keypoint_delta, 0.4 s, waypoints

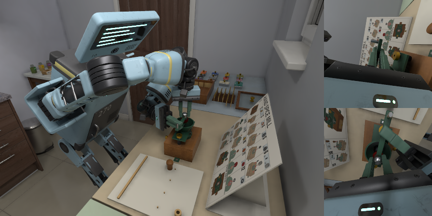R 88 394 672, 1 100 0, -100 1 -4, 23. L 58 413 612, 70 0 -72, 0 100 0, 8. Base. Camera 577, -1 48 88, 100 3 0

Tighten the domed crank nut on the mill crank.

R500500500510500500490500500 L500500500502492500502508500
